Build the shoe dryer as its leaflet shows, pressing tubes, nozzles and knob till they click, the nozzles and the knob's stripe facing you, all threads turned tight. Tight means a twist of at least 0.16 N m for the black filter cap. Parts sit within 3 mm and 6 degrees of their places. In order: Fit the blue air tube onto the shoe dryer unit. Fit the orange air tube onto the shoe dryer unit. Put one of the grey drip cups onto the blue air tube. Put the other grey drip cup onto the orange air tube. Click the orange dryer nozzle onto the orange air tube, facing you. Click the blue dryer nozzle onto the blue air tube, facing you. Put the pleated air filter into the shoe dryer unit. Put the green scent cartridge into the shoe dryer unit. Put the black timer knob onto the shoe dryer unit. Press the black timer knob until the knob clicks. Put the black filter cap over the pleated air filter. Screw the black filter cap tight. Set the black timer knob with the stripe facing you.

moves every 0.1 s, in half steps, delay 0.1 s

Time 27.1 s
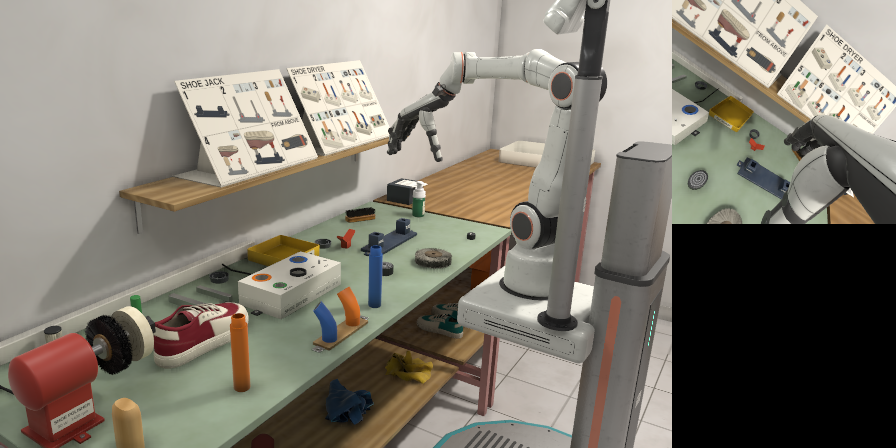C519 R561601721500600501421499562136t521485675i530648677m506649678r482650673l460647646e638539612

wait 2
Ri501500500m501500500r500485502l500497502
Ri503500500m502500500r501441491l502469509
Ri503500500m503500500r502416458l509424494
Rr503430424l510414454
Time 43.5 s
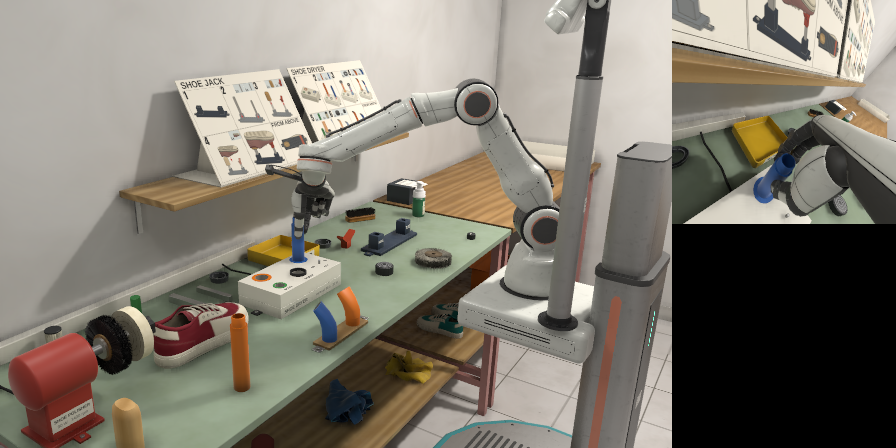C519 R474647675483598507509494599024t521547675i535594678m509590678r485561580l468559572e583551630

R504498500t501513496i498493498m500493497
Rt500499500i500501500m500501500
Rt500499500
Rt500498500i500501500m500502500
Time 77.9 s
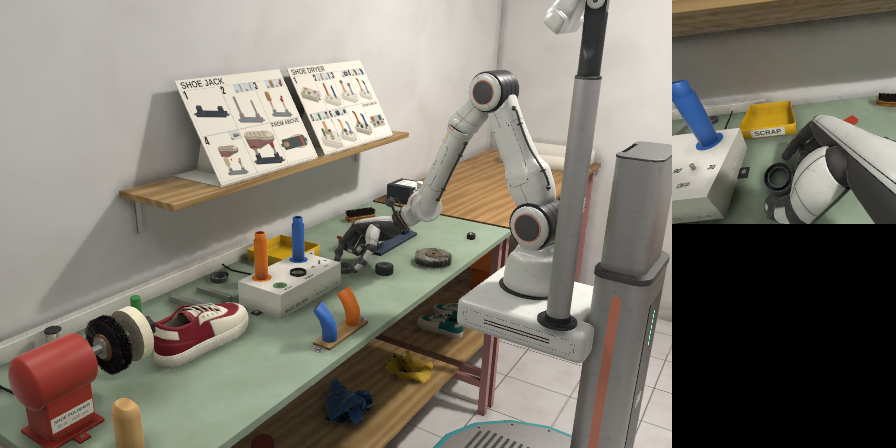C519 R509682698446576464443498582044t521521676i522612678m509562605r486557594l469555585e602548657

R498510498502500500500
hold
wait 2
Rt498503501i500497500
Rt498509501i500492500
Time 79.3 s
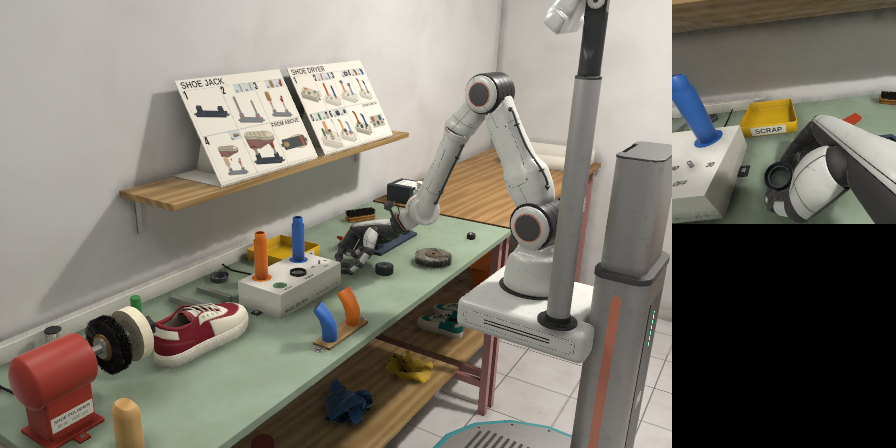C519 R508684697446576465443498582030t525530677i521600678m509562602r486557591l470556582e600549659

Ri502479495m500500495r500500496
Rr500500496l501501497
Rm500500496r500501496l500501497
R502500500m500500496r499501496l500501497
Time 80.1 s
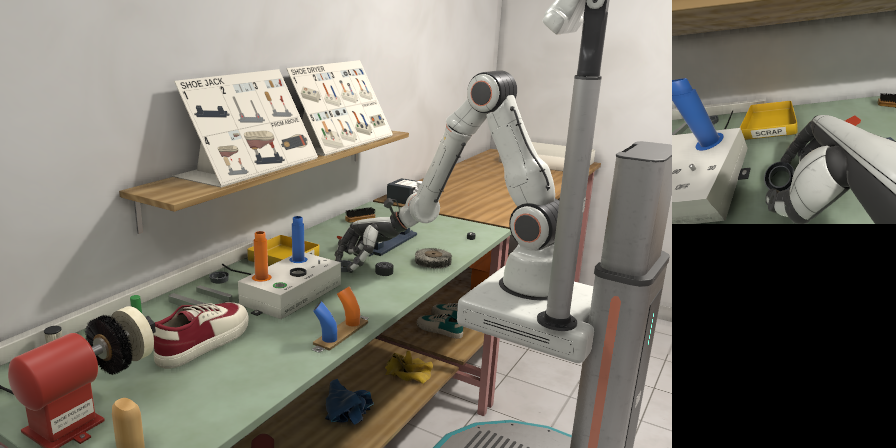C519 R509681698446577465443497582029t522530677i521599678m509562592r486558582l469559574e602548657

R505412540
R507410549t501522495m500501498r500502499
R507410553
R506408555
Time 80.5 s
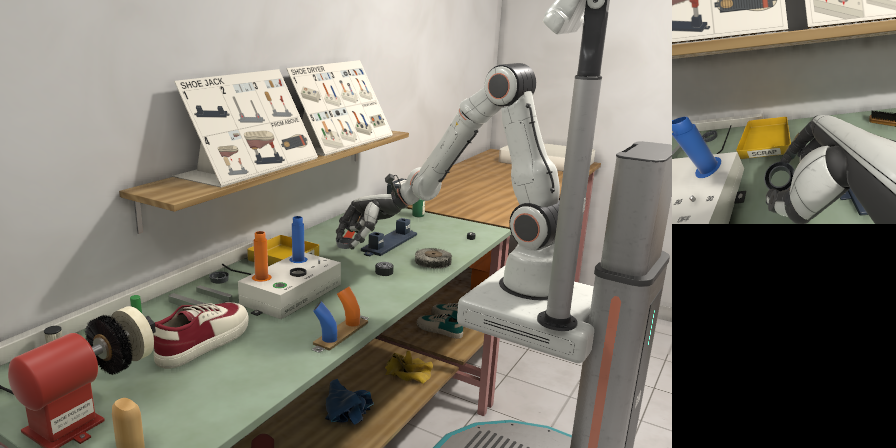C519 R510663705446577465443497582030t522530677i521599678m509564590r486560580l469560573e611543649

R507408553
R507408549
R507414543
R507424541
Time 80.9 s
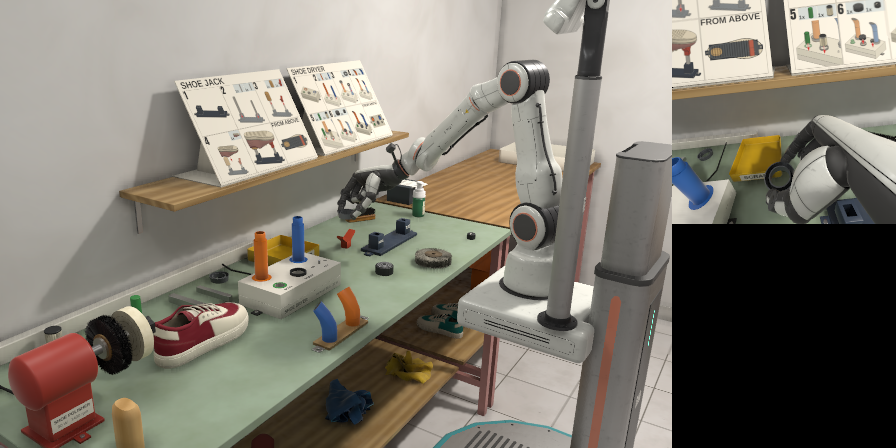C519 R511643717446577465443497582030t522530677i521600678m509564589r486560580l469560572e617540645

R506446528
R505466518
R504484506
hold
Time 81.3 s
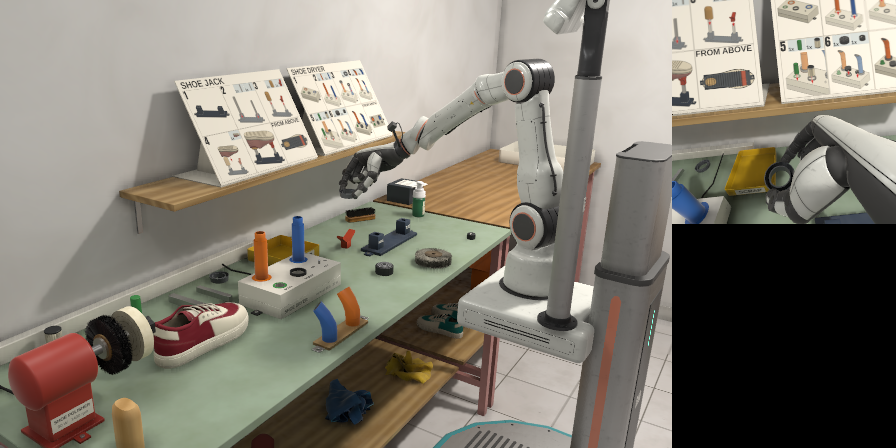C519 R512631724446577465443497582030t522530677i521600678m509564589r486560580l469560572e619540644

hold
hold
hold
B500501500
R502498500 B499508500
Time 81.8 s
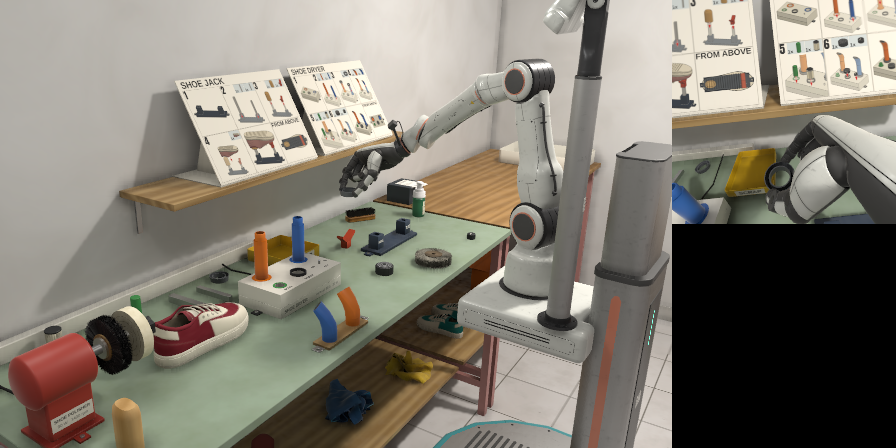C519 R512630724446577465443497582030t522530677i521600678m509564589r486560580l469560572e619540644

B498521500
R498498496500502500500 B496536499
B494547499
R500498494500500500500 B493554499
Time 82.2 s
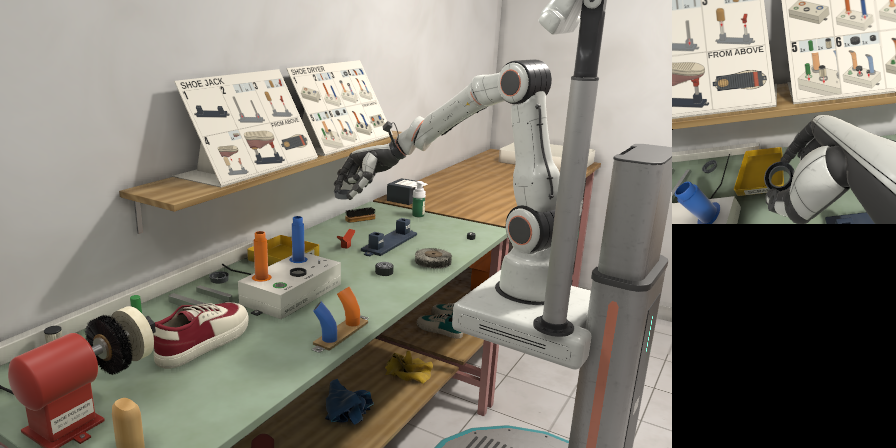C519 R506630715445576465444497583030t522530677i521600678m509564589r486560580l469560572e615540637

Rt502522495 B493557500
B494555500
B495548499
B496537499
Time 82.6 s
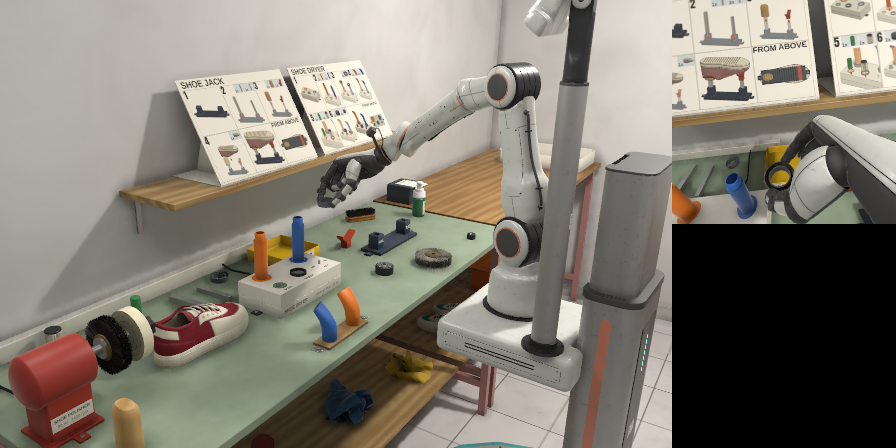C519 R493630693446576465444497583030t523530677i521600678m509564589r486560580l469560572e602540616

B497524500
B499510500
hold
hold
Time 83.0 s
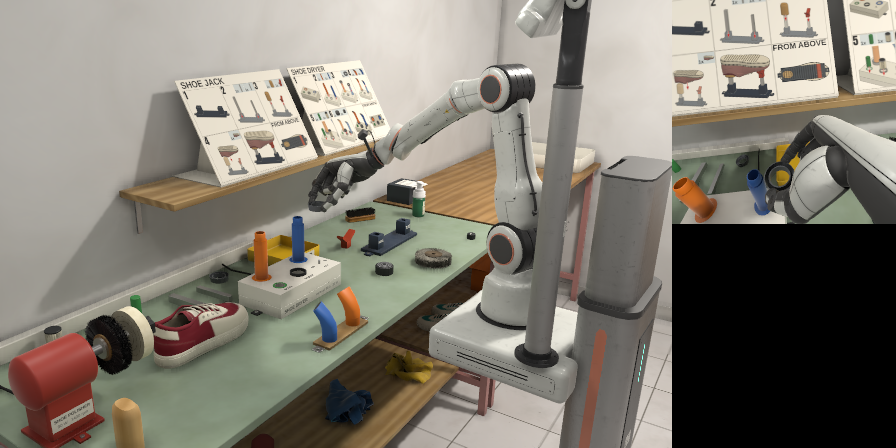C519 R489630686446576466444497583030t524530677i521600678m509564589r486560580l469560572e596540606

hold
hold
R500498498
hold
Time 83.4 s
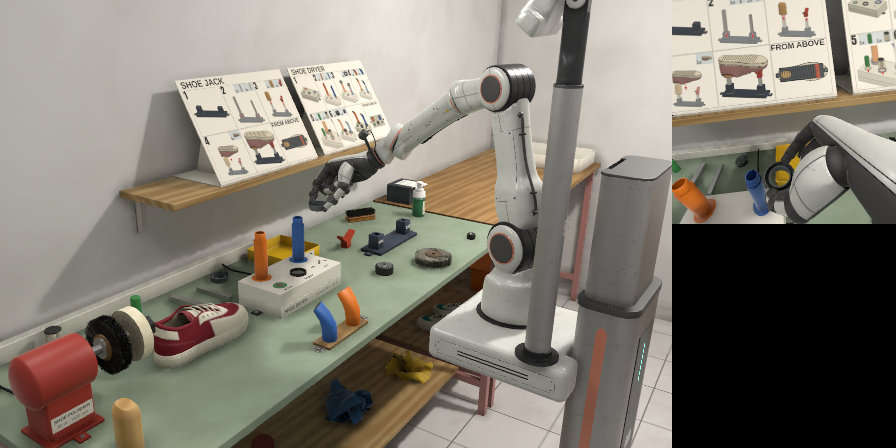C519 R489630687445576465444498583030t524530677i521600678m509564589r486560580l469560572e596540606

hold
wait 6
R492498493
R483498487
R471500478
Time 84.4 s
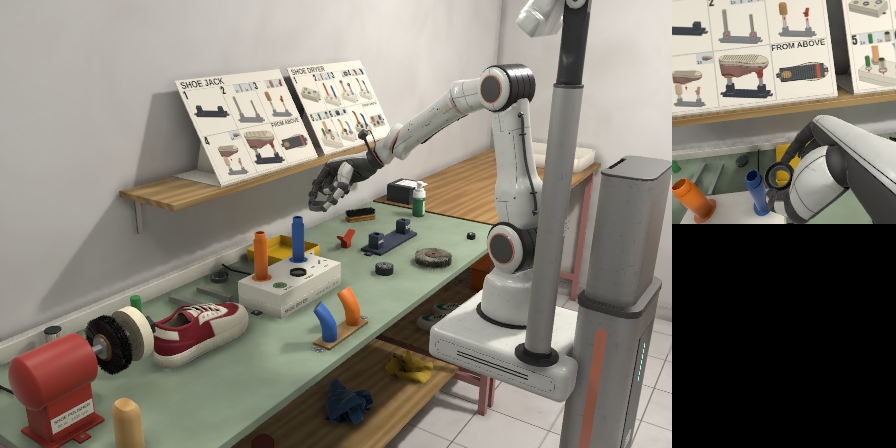C519 R488630686445576465444497583030t524530677i521600678m509564589r486560580l469560572e596540606

R466500476
R466500476
R466500476
R468504474
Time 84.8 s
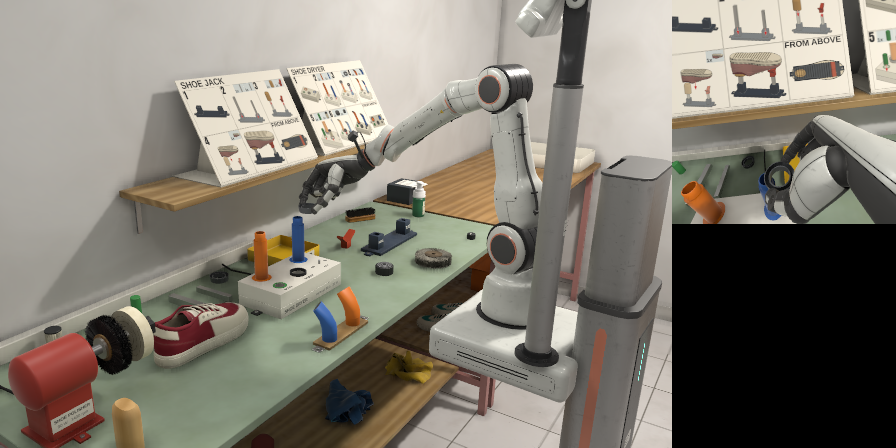C519 R481631682446576465444498583030t524530677i521600678m509564589r486560580l469560572e594540606

R471512478
R485522487
R498532494
R504528498
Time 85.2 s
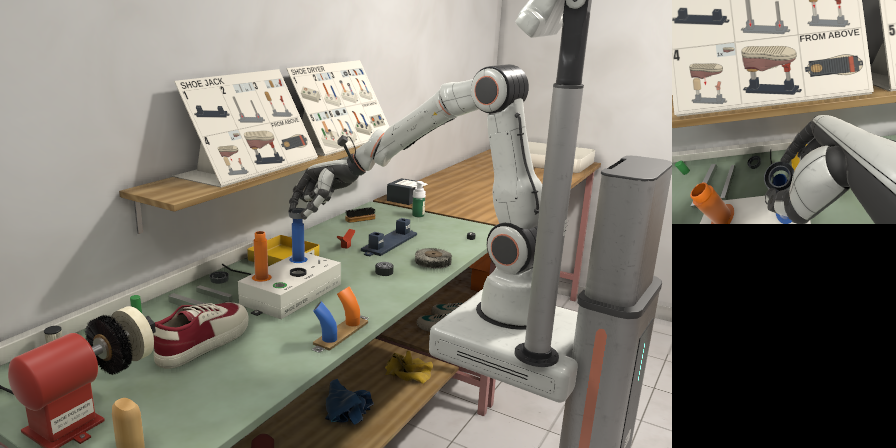C519 R475634677446576465444498583030t524530677i521600678m509564589r486560580l469560572e592540606

R502518500
R498510502
R496508500
R496508500
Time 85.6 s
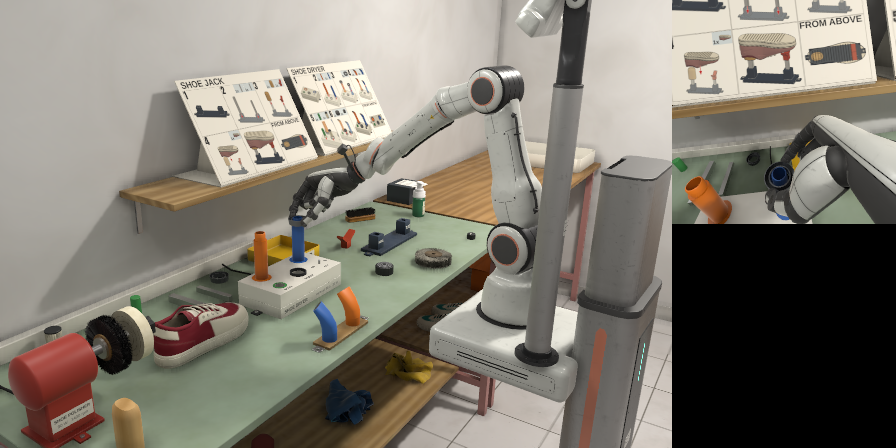C519 R475639677446576465444498583030t524530677i521600678m509564589r486560580l469560572e590541608

R498506500
R500508498
R502508498
hold
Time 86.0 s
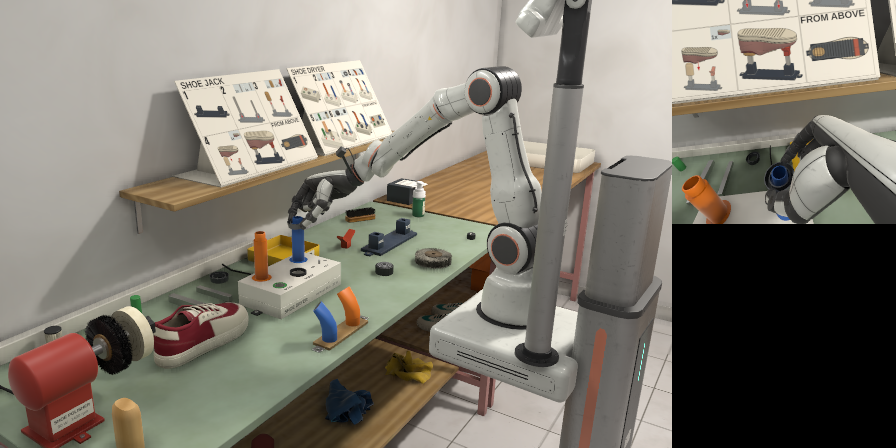C519 R474641677446576465444498583030t524530677i521599678m509564589r486560580l469560572e589542609

hold
hold
R502512498
R502530498
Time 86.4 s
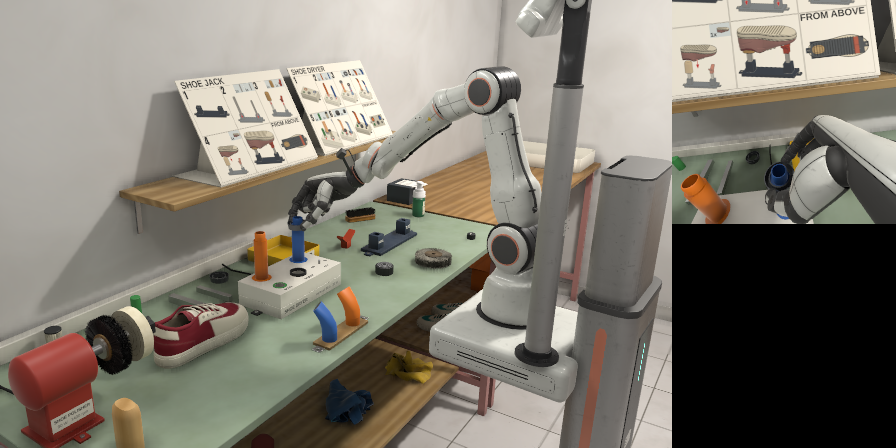C519 R474641677445576465444498583030t524530677i521599678m509564589r486560580l469560572e589542609

R500552500
R500566500
R502572498
R502570498
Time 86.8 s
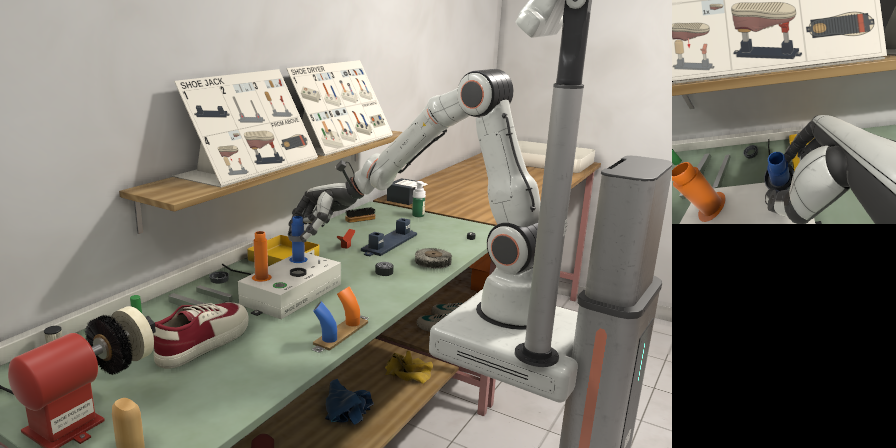C519 R474652677446576465443498582030t524530677i521599678m509564589r486560580l469560572e585544614

R502556500502502500500
R502542500
R502528498t500522495
R500518498
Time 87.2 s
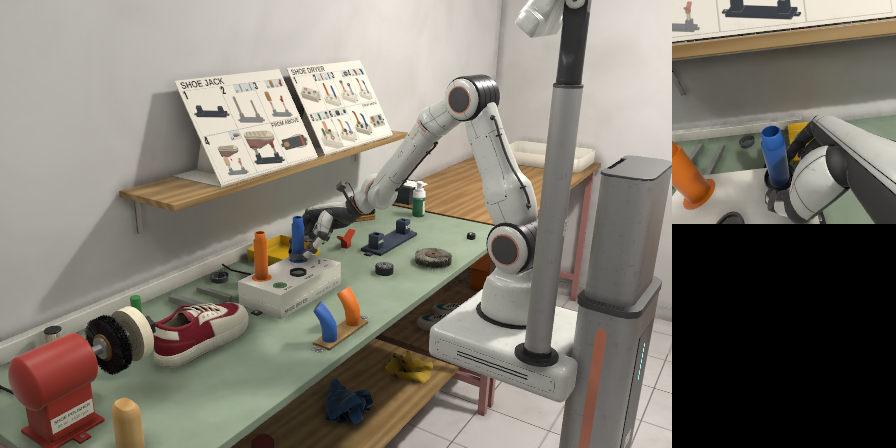C519 R474665677446577466444497583030t524530677i521599678m509564589r486560580l469560572e580547620

hold
R500508498
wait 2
R502500498
R502496498t498517497i502484497
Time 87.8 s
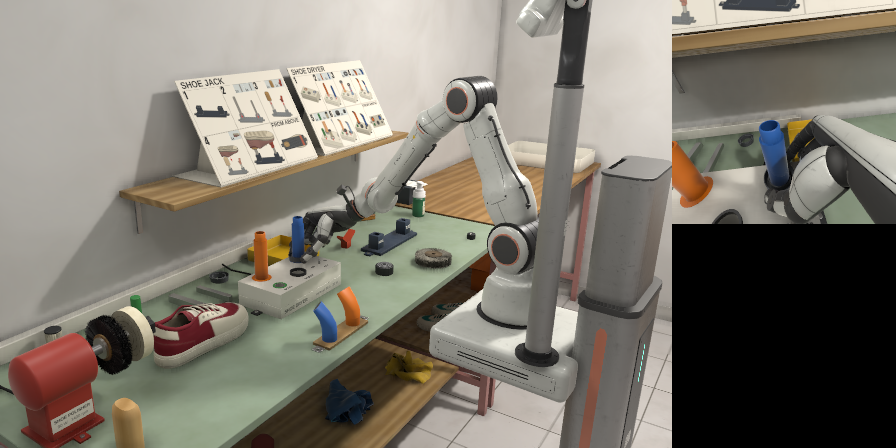C519 R475666678445576466444497583030t525530677i521599678m509564589r486560580l469560572e579548621

R502494498t500506499i501494499
Rt500499500i501500500
Rt501498500i500501500
Rt501498500i500501500
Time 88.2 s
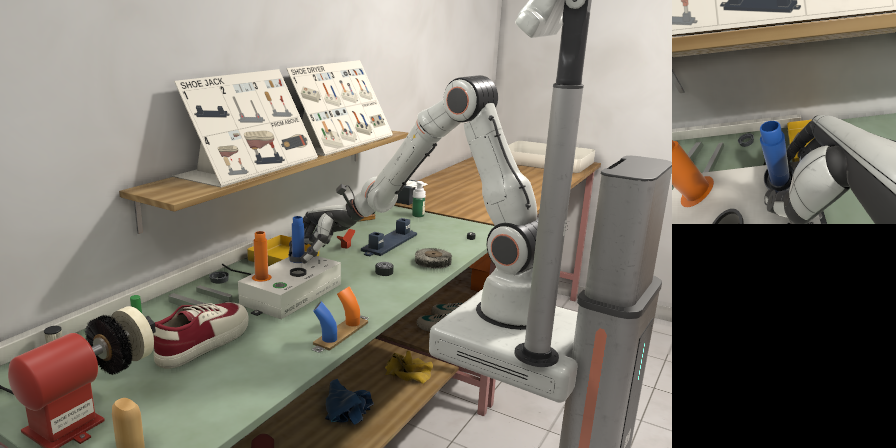C519 R475666677446577466444497583033t524528677i521601678m509564589r486560580l469560572e579548620

Rt501498500i500502500
Rt500496500i500505500m500499503r500499502l500499502
Rt498497500i500505500m500499508r500496504l500500504
Rt497499500m500497510r500498508l500498505
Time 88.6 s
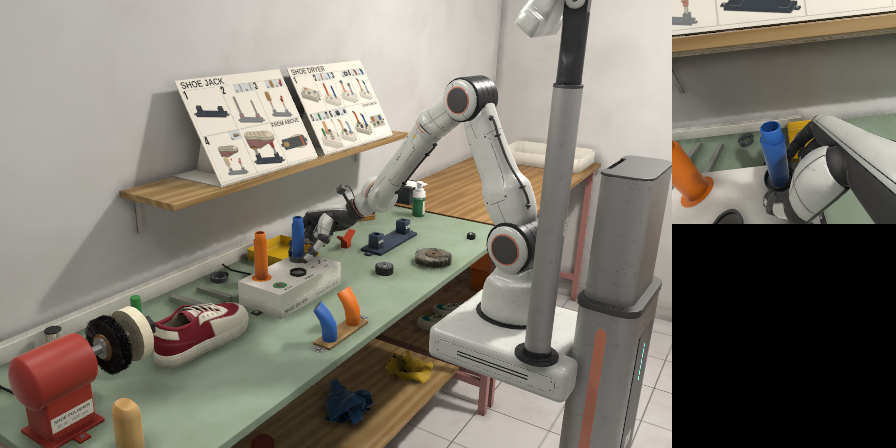C519 R475666677446577466444497583037t525525677i521605678m509563590r486560581l469559574e580548620

Rt497501500m499498510r500499506l501497508
R502496500m499500508r500500504
R508486503m500501506r500500503l501500503
R516470507r500500503l501500502
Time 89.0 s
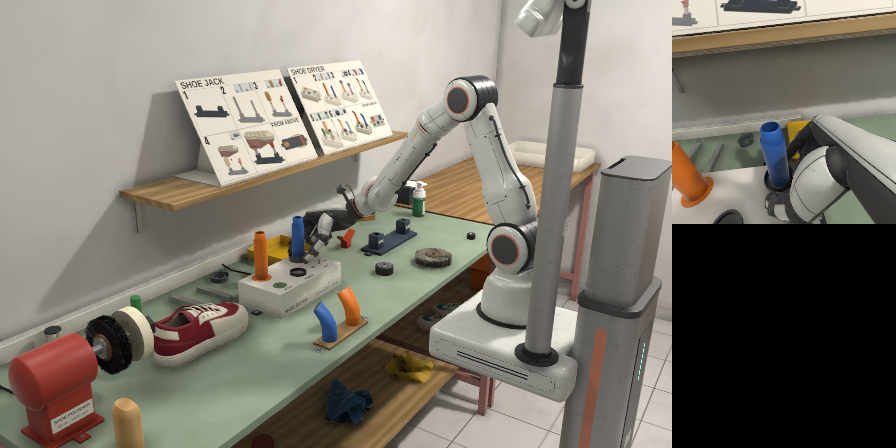C519 R475665677446577466444497583037t522525677i521607678m509561603r486557588l469556582e580548620

R527444512498506496500r500500503l501500502
R535426512496510494500t500498500i500502500r500500503
R530424508495512492500t500496500i500504500r500500503l500499502
R522434505495514492500l500499501
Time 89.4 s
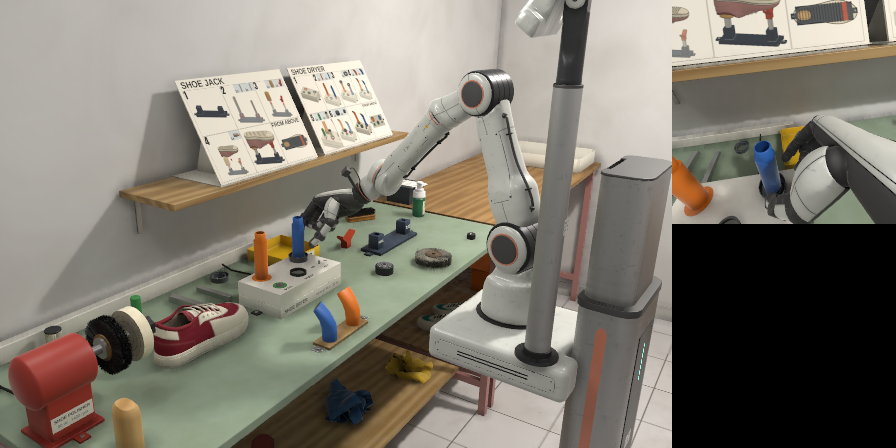C519 R481653680446577467449500586039t521525677i521608678m509562605r486557592l470556584e586543614

R516440505497516492500t500498500
R510444501497516492500
R498450494497514492500
R491456489499514492500
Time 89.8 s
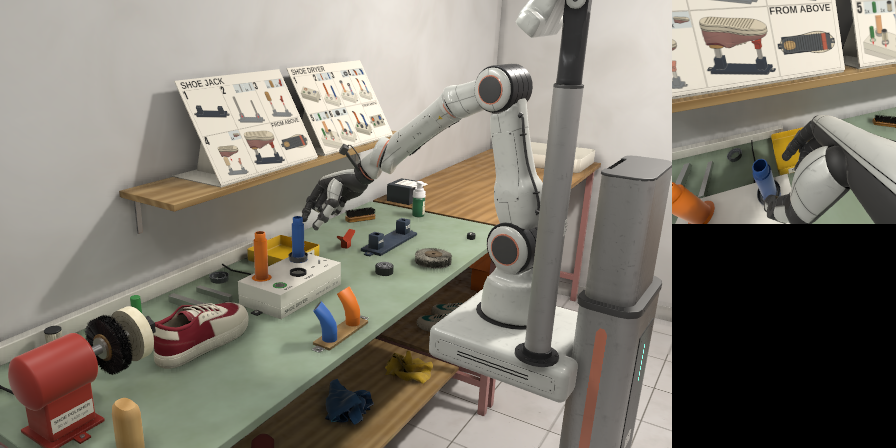C519 R483640681446579471460506591043t521522677i521611678m509562605r486557594l470555585e594540604

R487458489498514494500
R487460489498514494500
R483468485498514494500
R477476478500514496500
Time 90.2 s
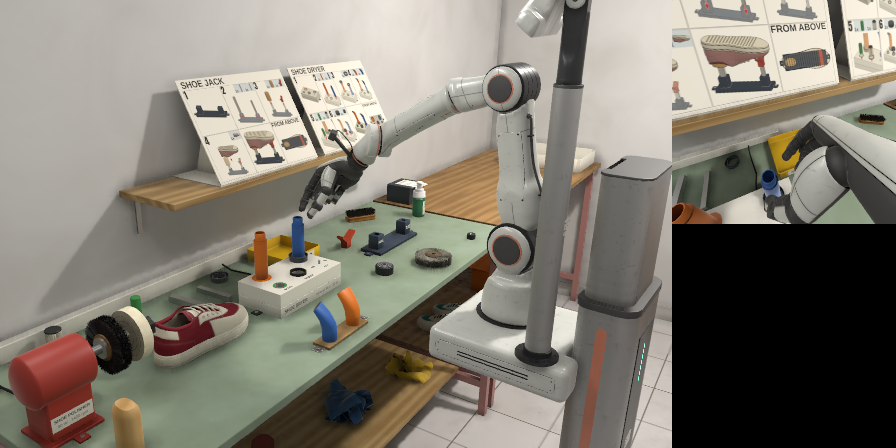C519 R480632679447581476471509595043t521522677i521611678m509562605r486557594l470555585e597539599

R474482476502514498500
R474484476502516500500
R476486476502516500500
R474490472502516498500
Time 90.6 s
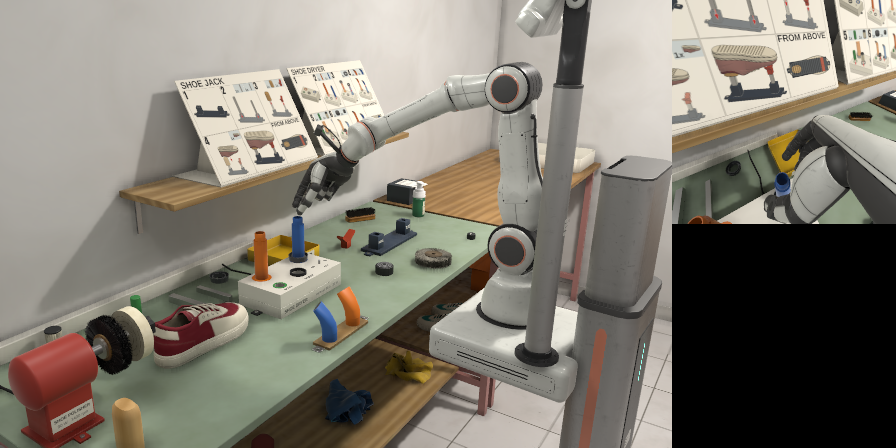C519 R474628674445582483482508598043t521522677i521611678m509562605r486557594l470555585e597538596

R472496470504516500500
R470500468504518500500
R470500466504518500500
R457498455506522502500
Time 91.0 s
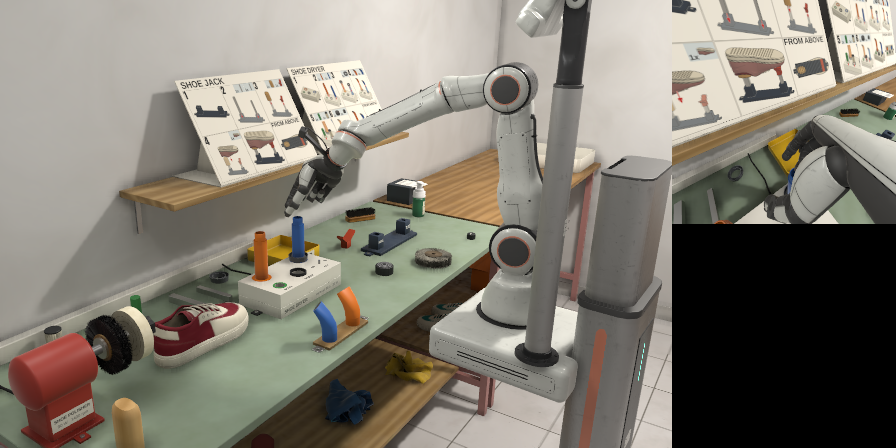C519 R468627668444583492495506600043t521522677i521611678m509562605r486557594l470555585e595538595

R442500440506530502500
R429502427508534503500
R421504421508536503500
R419510422508532503500
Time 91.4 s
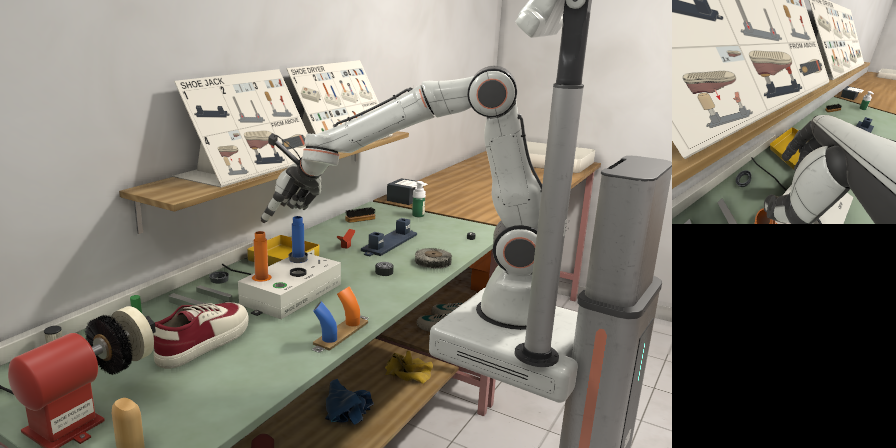C519 R454628655443582509517501598043t521522677i521611678m509562605r486557594l470555585e585540595

R419518424508526503500
R418528432508518505500
R416540440508510507500
R417554456507502509500
